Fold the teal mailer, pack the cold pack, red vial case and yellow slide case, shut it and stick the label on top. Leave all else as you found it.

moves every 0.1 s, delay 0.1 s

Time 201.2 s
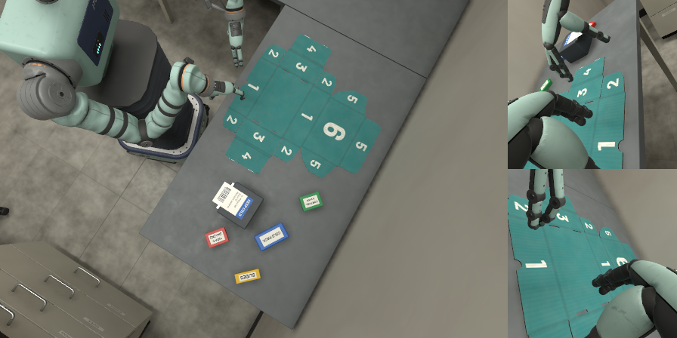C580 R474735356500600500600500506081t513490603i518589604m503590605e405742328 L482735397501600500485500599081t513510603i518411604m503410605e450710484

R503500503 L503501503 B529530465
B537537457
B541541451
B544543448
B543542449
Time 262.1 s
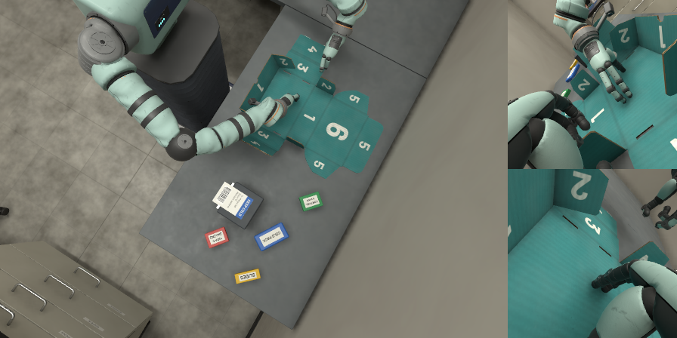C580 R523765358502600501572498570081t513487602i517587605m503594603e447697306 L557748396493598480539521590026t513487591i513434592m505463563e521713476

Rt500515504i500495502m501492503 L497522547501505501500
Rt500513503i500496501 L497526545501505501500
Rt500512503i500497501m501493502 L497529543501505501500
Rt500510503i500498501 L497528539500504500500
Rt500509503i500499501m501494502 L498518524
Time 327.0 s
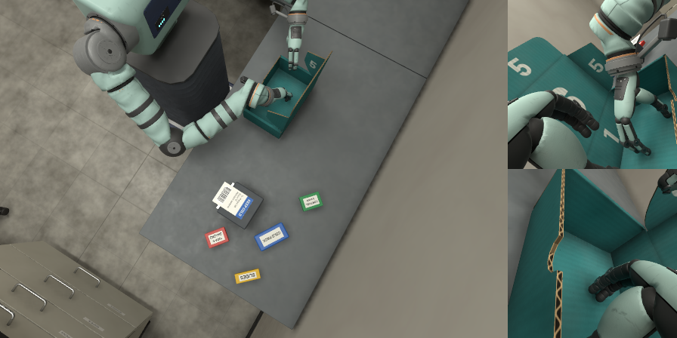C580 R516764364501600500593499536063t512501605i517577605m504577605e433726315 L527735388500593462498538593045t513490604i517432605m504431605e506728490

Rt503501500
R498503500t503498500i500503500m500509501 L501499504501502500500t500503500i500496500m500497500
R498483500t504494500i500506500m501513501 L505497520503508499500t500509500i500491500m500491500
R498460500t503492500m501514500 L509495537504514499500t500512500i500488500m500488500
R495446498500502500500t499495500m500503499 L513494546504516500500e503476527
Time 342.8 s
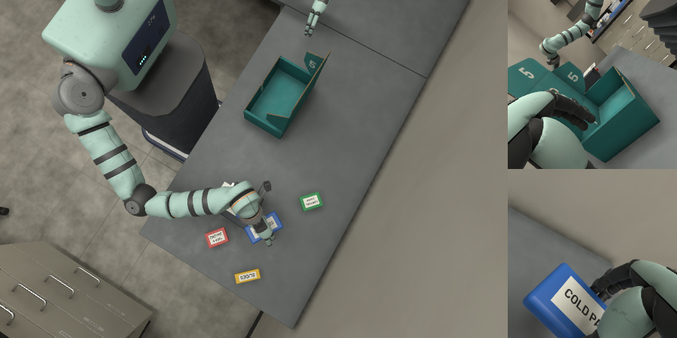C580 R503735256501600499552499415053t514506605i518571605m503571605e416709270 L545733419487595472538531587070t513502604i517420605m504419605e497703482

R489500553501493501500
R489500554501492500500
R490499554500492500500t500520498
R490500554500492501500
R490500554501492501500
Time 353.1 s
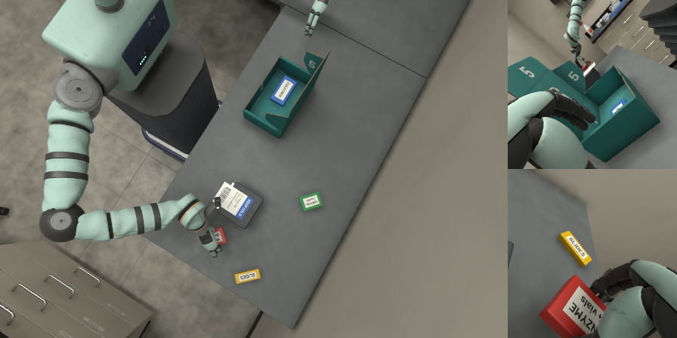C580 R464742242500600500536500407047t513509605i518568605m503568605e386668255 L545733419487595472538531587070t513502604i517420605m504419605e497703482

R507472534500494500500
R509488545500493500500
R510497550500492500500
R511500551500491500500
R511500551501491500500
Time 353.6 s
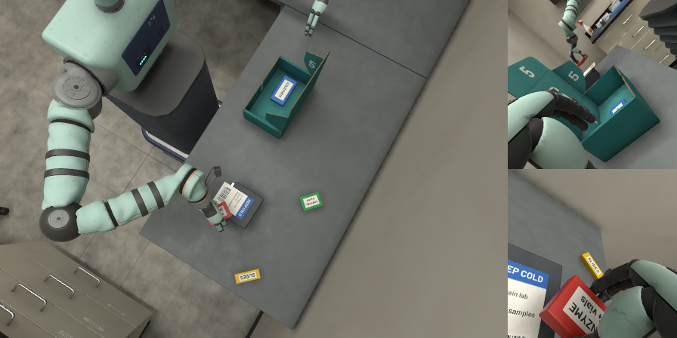C580 R469735266500600499549499413047t513509605i518568605m503568605e393667256 L545733419487595472538531587070t513502604i517420605m504419605e497703482

R510500551501491500500e532504505
R509500551500491500500
R509500551500491500500
R510500551501491500500
R510500551501491500500
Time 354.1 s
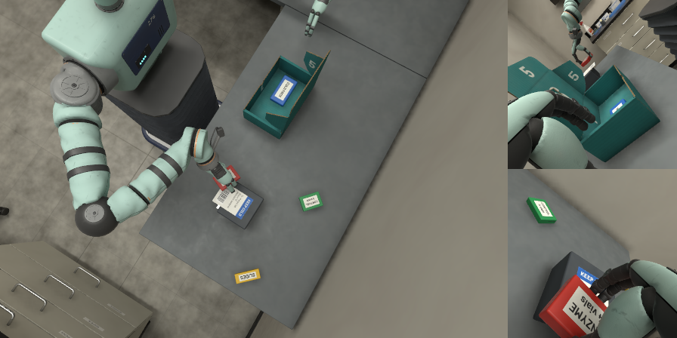C580 R476736297500600500564500424047t513509605i518568605m503568605e412670259 L545733419487595472538531587070t513502604i517420605m504419605e497703482

R510500551501491500500
R510500551501491500500
R510500551500491500500
R510500551500491500500
R509500550501491500500
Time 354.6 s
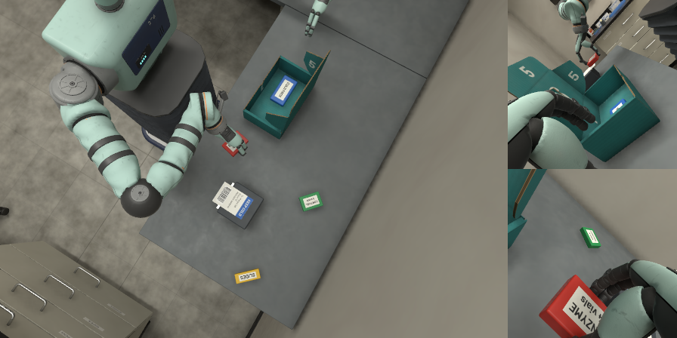C580 R482736322500600499575500434047t513509605i518568605m503568605e435673272 L545733419487595472538531587070t513502604i517420605m504419605e497703482

R510500550501491500500
R514500548500492500500
R521501544500493499500
R531504536501495499500
R540506526501497500500
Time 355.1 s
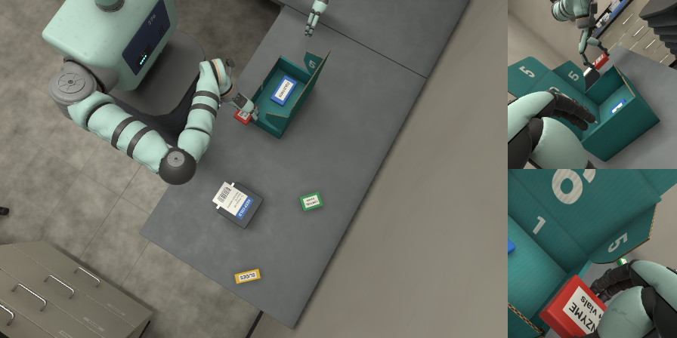C580 R493738347500600499584500445047t513509605i518568605m503568605e451677291 L545733419487595472538531587070t513502604i517420605m504419605e497703482

R545507518
R543507513
R527504507
hold
hold
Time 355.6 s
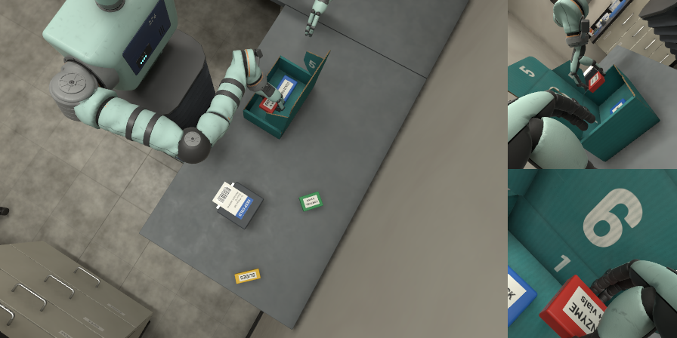C580 R511742354499600500584501446047t513509605i518568605m503568605e456682302 L545733419487595472538531587070t513502604i517420605m504419605e497703482

hold
hold
R499499499500500499500t500521497i499488499m501492499
R499509500
R499528500
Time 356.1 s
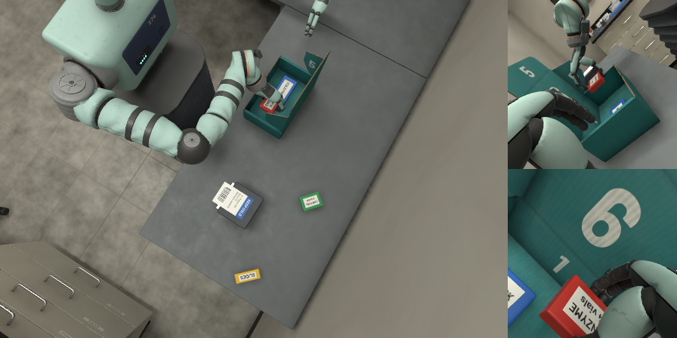C580 R511743354500600500584500446047t513509605i518568605m504568605e456683302 L545733419487595472538531587070t513502604i517420605m504419605e497703482

R498540500
R498541499
R498533500
R498521500
R498510500
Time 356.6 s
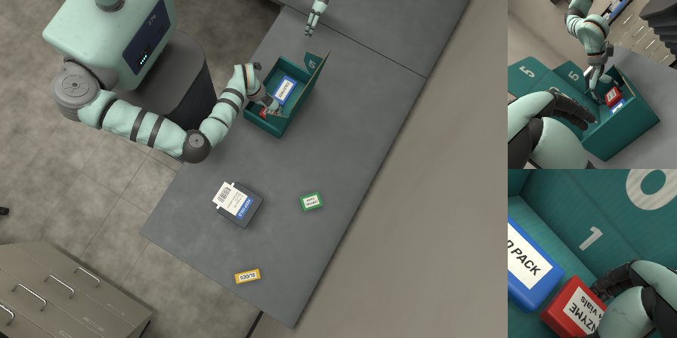C580 R510763354500600500584500446047t512509604i518568605m504568605e454696305 L545733419487595472538531587070t513502604i517420605m504419605e497703482

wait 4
Rt502521497
R499498499
hold
hold
hold
Rt501511499i499494499m500496499
R499497499t499500500i500499500m500499500
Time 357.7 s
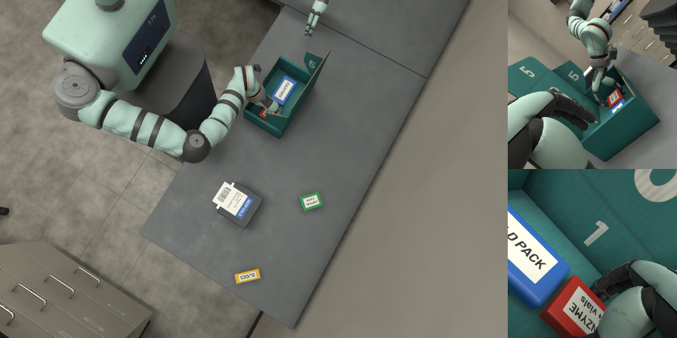C580 R510764354500600500584500446048t513509605i517568605m504569605e454697305 L545733419487595472538531587070t513502604i517420605m504419605e497703482

Rt500499500i500501500m500501500
R498493500t500499500i500502500m500502500
R498475500t500499500i500502500m500503500
R497456499500501500500t500498500i500503500m500503500
R490452498t500496500i500505500m500505500e504469490
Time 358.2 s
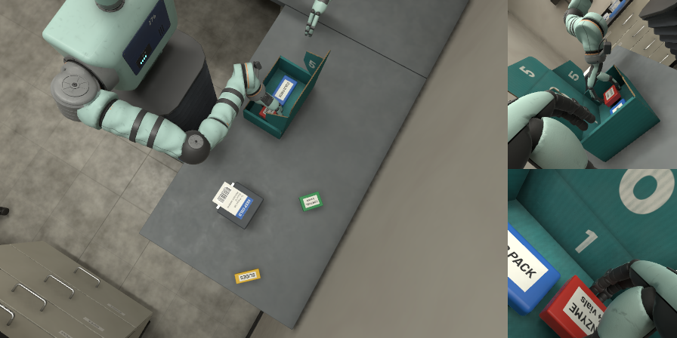C580 R510753353500600500584500446053t513506605i518571605m504571605e455691302 L545733419487595472538531587070t513502604i517420605m504419605e497703482

R480457495500502500500t500497500
R466471490500505500500
R456484484500506501500
R458491473500507501500
R467493461500508501500
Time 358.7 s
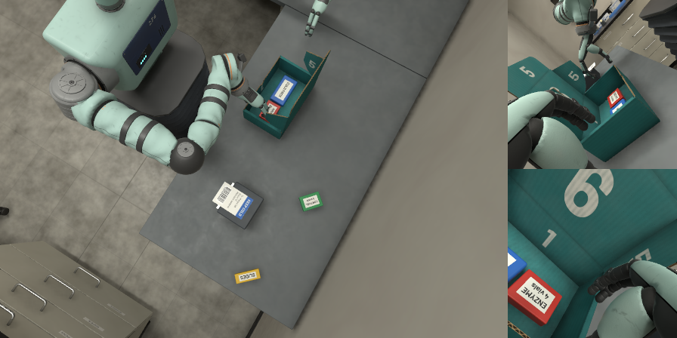C580 R493740346501600500579499439060t513503605i518575605m504575605e451678291 L545733419487595472538531587070t513502604i517420605m504419605e497703482

R481495453500508501500
R493497448499507501500
R498497446499507501500
R499497446500507501500
R499497447500506500500
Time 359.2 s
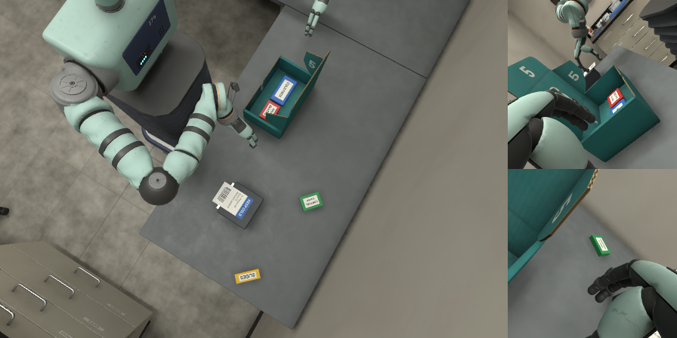C580 R488738318500600501570501429060t513503605i518575605m504575605e435675272 L545733419487595472538531587070t513502604i517420605m504419605e497703482

R500497447499506500500
R500497447499506500500
R500497447500507500500
R500496447500507499500
R499497447499506499500
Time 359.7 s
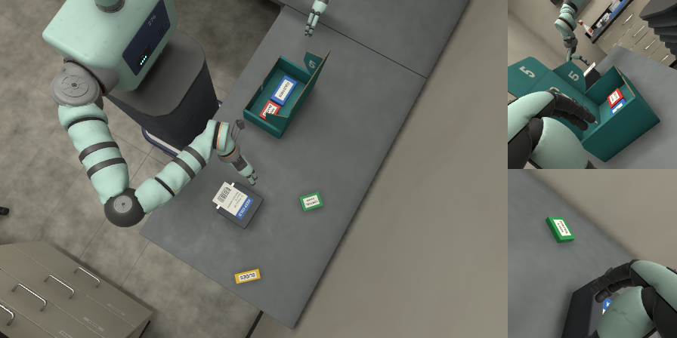C580 R489737286500600500560500420060t513503605i518575605m504575605e418674262 L545733419487595472538531587070t513502604i517420605m504419605e497703482

R500497447499506500500
R500497448500506500500
R500496448500506500500
R499497447499507500500
R499497447499507499500
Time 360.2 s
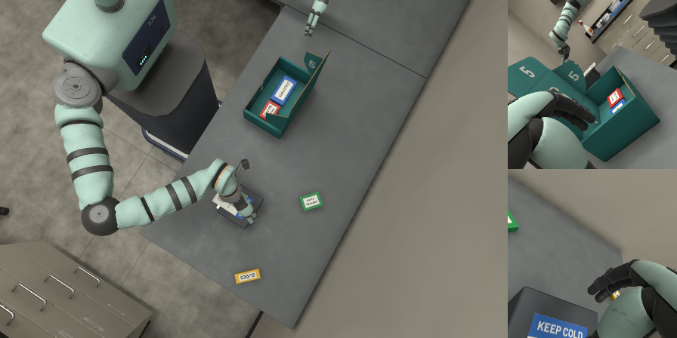C580 R489736260499600500551501414060t513503605i518575605m504575605e408673258 L545733419487595472538531587070t513502604i517420605m504419605e497703482

R500496447500506499500
R500496447500506499500
R500497448499506500500
R500497448499506500500
R500498449499507499500
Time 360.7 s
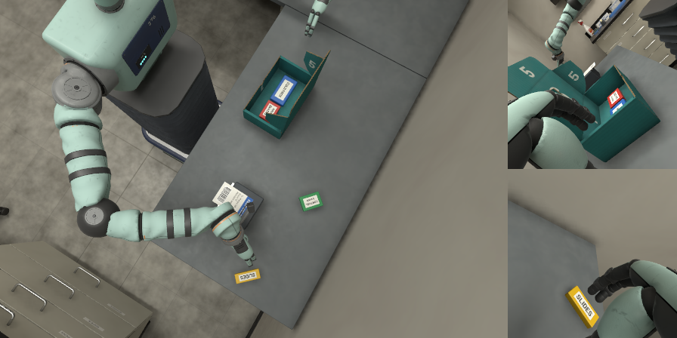C580 R490735230499600501541501409060t513503605i518575605m504575605e407675258 L545733419487595472538531587070t513502604i517420605m504419605e497703482

R500502450499507499500
R501508454499507500500
R501521467499507500500
R500534482499507499500
R500540493499506499500e521522512
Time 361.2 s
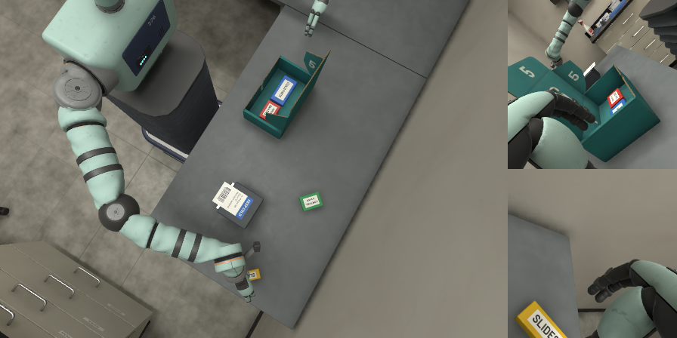C580 R490744209500600501528501404060t513503605i518575605m504575605e416683262 L545733419487595472538531587070t513502604i517420605m504419605e497703482

R500538499499505500500
R499523502
R499508502
hold
hold
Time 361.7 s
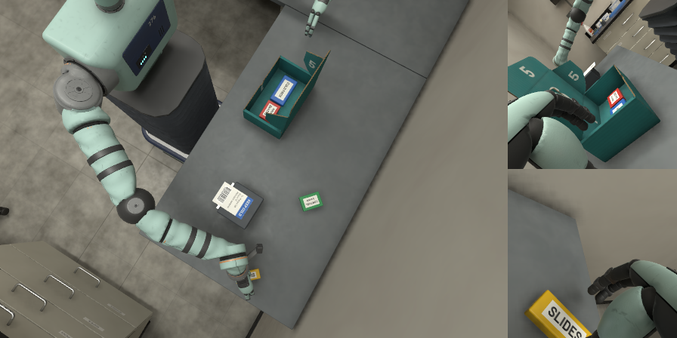C580 R490755208500600500524500403060t513503605i518575605m504575605e421689265 L545733419487595472538531587070t513502604i517420605m504419605e497703482

hold
hold
R499498502
hold
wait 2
R499508501500501500500t500505500i500495500m500495500
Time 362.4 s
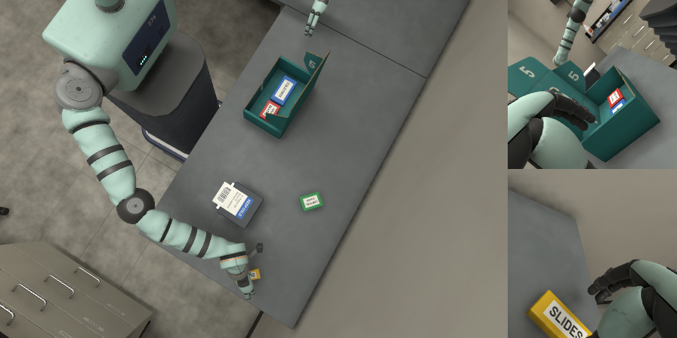C580 R490755209500600500524500403060t513503605i518575605m504575605e421689265 L545733419487595472538531587070t513502604i517420605m504419605e497703482

R500518501
R500520501t500505500i500495500m500495500
R499517501t500504500i500495500m500495500
R498509501t500504500i500495500m500495500
Rt500504500i500495500m500495500
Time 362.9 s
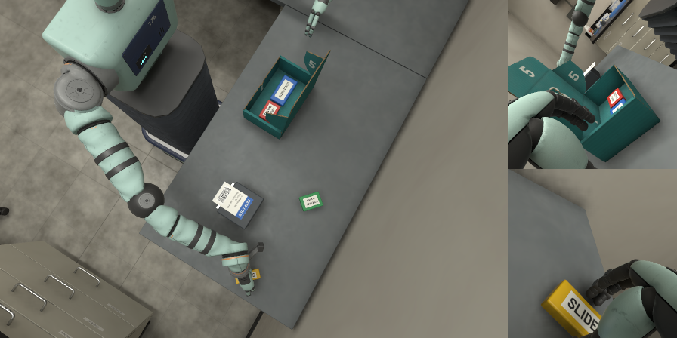C580 R491765209500600500523500403046t513510605i517568605m504568605e425695269 L545733419487595472538531587070t513502604i517420605m504419605e497703482

Rt500504500i500495500m500495500
Rt500504500i500495500m500495500
Rt500504500i500495500m500495500
Rt500504500i500495500m500495500
Rt500504500i500495500m500495500
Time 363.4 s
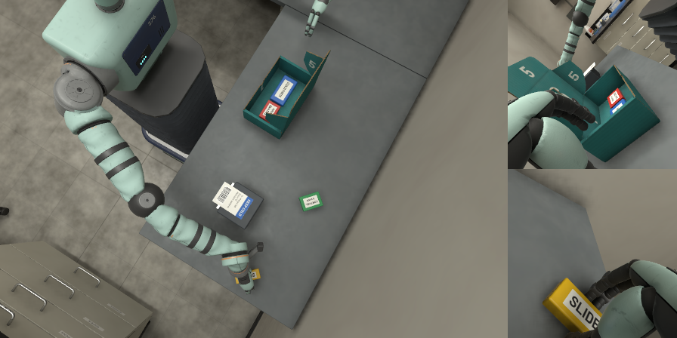C580 R491765209500600500523500403033t513515605i517560605m504561605e425695269 L545733419487595472538531587070t513502604i517420605m504419605e497703482

Rt500505500i500495500m500495500
Rt500502500i500495500m500495500
Rt500504499i500498499m500499499
Rt500512497i500494498m500497498
Rt501520495i500490497m500496498
Rt501520495i500489497m500494498
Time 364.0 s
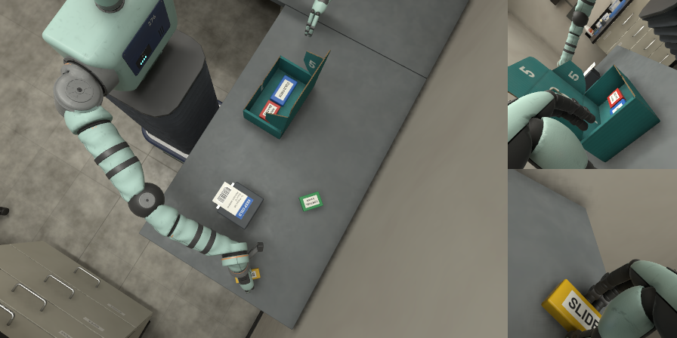C580 R491765209500600500523500403028t513517604i518557605m504558605e425695269 L545733419487595472538531587070t513502604i517420605m504419605e497703482

Ri500488496m500493498
hold
hold
Rt502519495i499488497
R499495501
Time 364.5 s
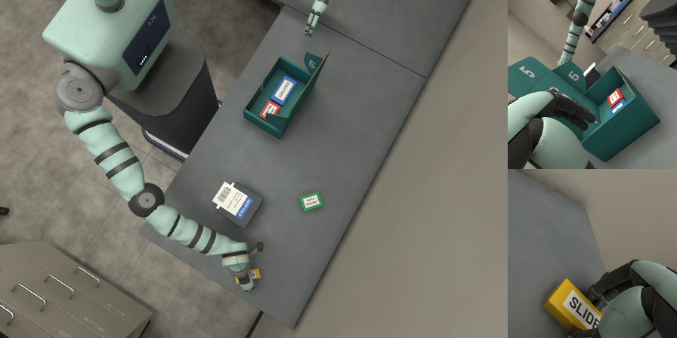C580 R491765209500600500523500403027t513518604i518557605m504557605e425695269 L545733419487595472538531587070t513502604i517420605m504419605e497703482

R499482501
R498467500
R498454501
R498448503
R498450512501499500500e485470490
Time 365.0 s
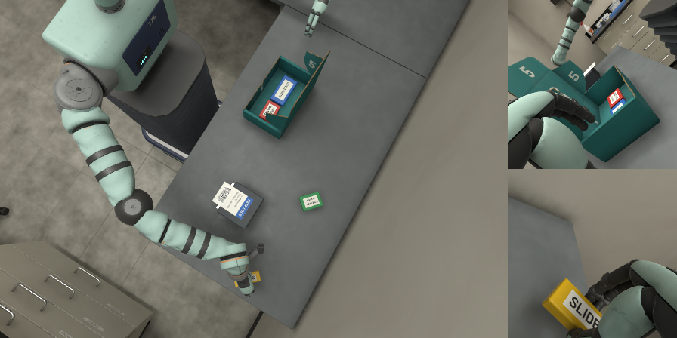C580 R491747209500600499523499403027t513518604i518557605m504558605e419684263 L545733419487595472538531587070t513502604i517420605m504419605e497703482

R498457524501497500500
R498473537500494500500
R498489548500492500500
R497497553501492500500
R497500554501491500500
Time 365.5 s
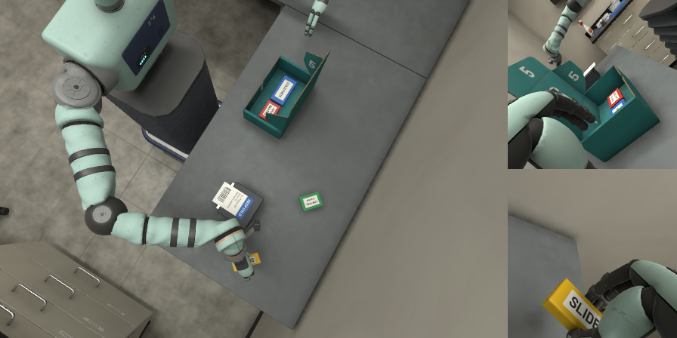C580 R490734233501600499535499406027t513518604i518557605m504558605e408674258 L545733419487595472538531587070t513502604i517420605m504419605e497703482

R498501554501491501500
R498501555501491501500e503495501
R498500555501491500500
R497500554501492500500
R497501554501492500500
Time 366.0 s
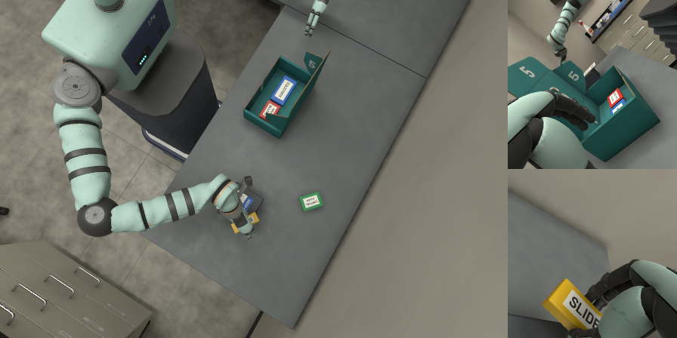C580 R489735259501600499548499413027t513518604i518557605m504558605e408672258 L545733419487595472538531587070t513502604i517420605m504419605e497703482

R498501555501491501500
R498500555501491501500
R498500554501491500500
R497500554501491500500
R497500554500492500500
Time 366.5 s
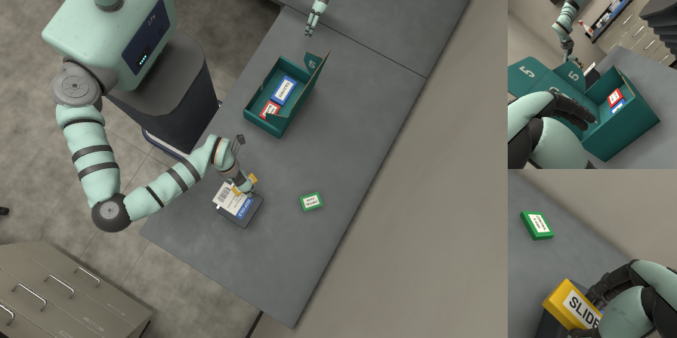C580 R488736289500600500563500422027t513518604i518557605m504558605e417674261 L545733419487595472538531587070t513502604i517420605m504419605e497703482

R497500553500492500500
R497500553501491501500e530499516
R497499553501491501500e532499520
R498499553500491500500
R497499553501491500500
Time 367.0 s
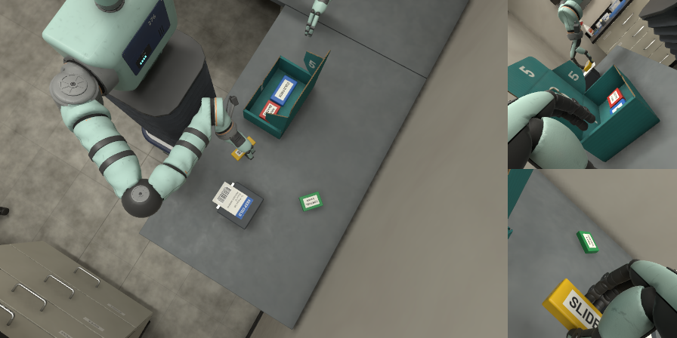C580 R488736319500600499575500433027t513518604i518557605m504558605e434674271 L545733419487595472538531587070t513502604i517420605m504419605e497703482

R497500553501492500500
R500500553500492500500
R504500552500492500500
R514501548501494500500
R525502542501497500500
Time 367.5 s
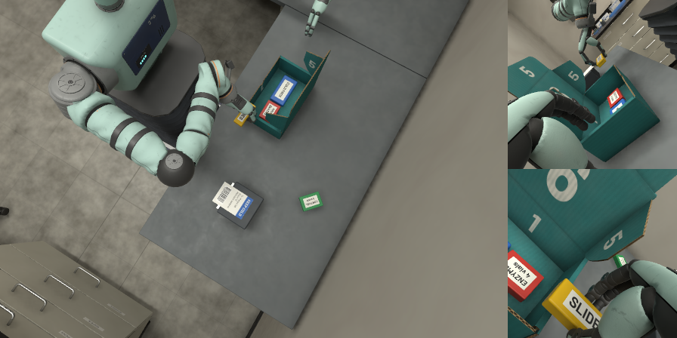C580 R491737347500600499583500444027t513518604i518557605m504558605e451675291 L545733419487595472538531587070t513502604i517420605m504419605e497703482

R534503537501498499500
R539504533501499499500
R541504531t503519495
R541503530
R542503530
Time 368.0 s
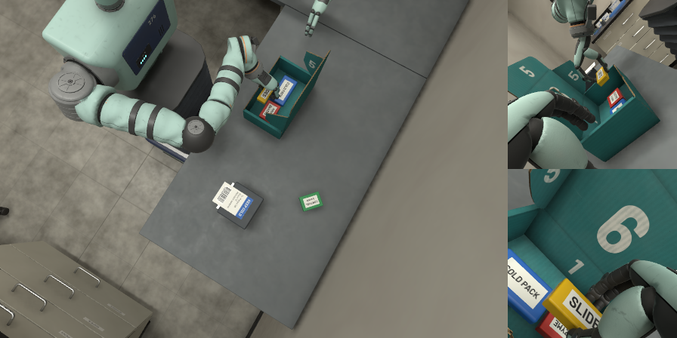C580 R512740366499600499584501446027t514518604i518557605m504557605e460681313 L545733419487595472538531587070t513502604i517420605m504419605e497703482

R539503528
R523501516
R507499503
Re501497501
hold
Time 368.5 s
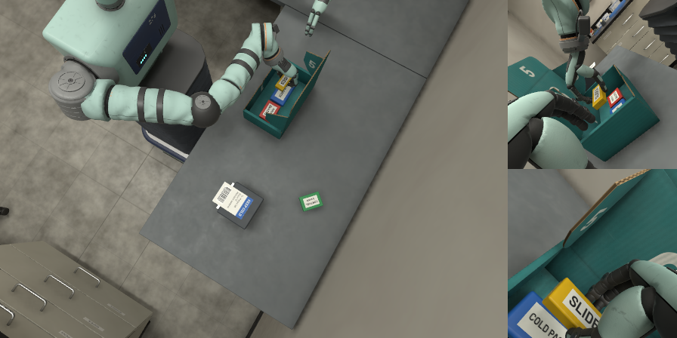C580 R523742374500600500584500446027t514518604i518557605m504557605e462683325 L545733419487595472538531587070t513502604i517420605m504419605e497703482

R499498499
hold
hold
hold
hold
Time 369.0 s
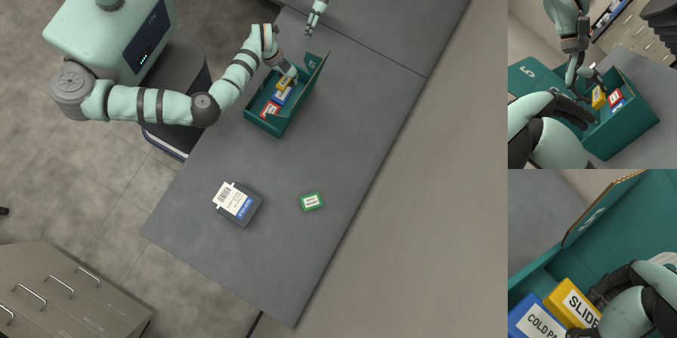C580 R523742374500600500584500446027t514518604i518557605m504557605e462683325 L545733419487595472538531587070t513502604i517420605m504419605e497703482

hold
R499515499t500519495e500506505
R499531499e499515509
R499533500e497519509
R498528499
R498519499
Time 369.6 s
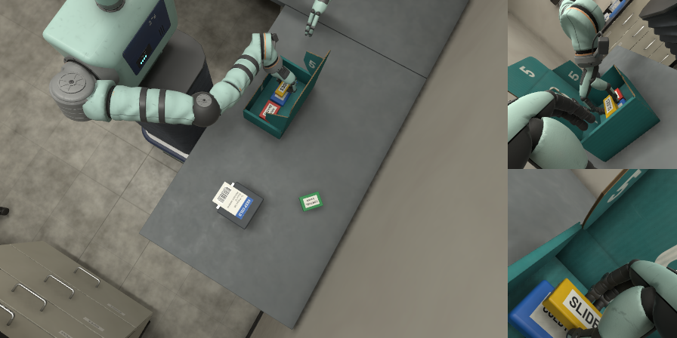C580 R523756374500600500584500446027t513518604i518557605m504557605e461690328 L545733419487595472538531587070t513502604i517420605m504419605e497703482

R498511500
R498505500
hold
hold
hold
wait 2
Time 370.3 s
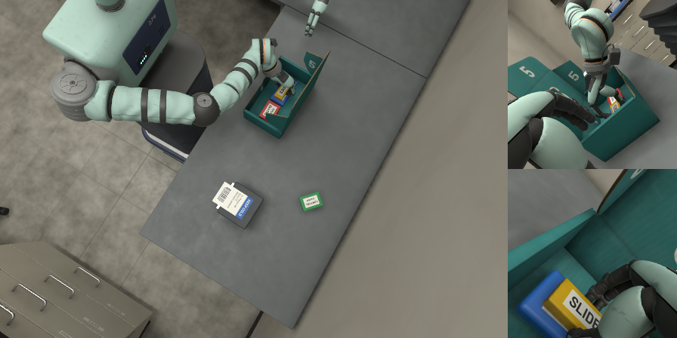C580 R523759374500600500584500446027t513518604i518557605m504557605e460692329 L545733419487595472538531587070t513502604i517420605m504419605e497703482

R498497499
hold
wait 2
Rt501510498i500493498m500497499 L514499484499500499500
Rt500499500i500499500m500499500 L529500468498500499500
R499497498i500501500m500501500 L535500461498500499500
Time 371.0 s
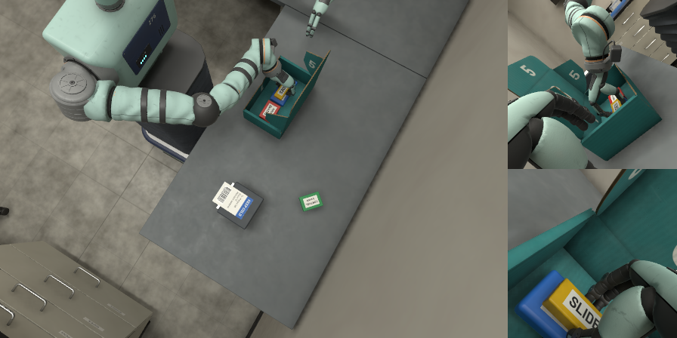C580 R523759374500600500584500446028t513517604i518557605m504558605e460692329 L550733415488595470538532587070t513502604i517420605m504419605e503705473

R499493498t500499500i500502500m500502500 L534500461498500498500
R498475500t500499500i500503500m500503500 L530502461
R497456501499500499500t500498500i500503500m500503500 L524504459499501498500
R496452500497498494500t500492500i500509500m500509500 L510509456499504498500
R495457499496495489500i500510500m500510500e503473489 L496516455499506498500
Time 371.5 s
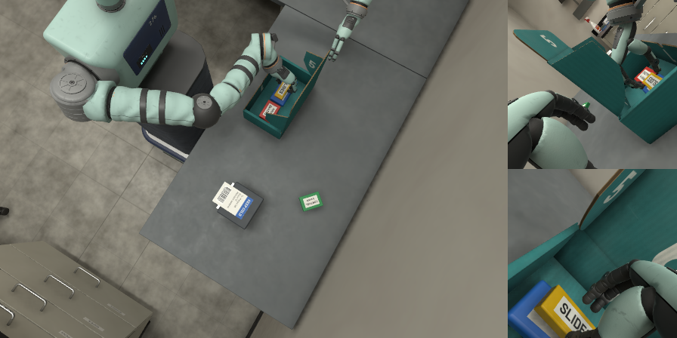C580 R523746374502600499584498446034t513514604i518561605m504561605e462684325 L566735393488594467541535584070t513502604i517420605m504419605e515702445

R495465498494494486500 L485520456500506498500
R495471498493494485500t500498500 L478521459500506499500
R495474499494494485500 L475522462500506499500
R495475499493493484500i500501500 L473522463500505499500
R494476498493493484500 L472521464500503500500
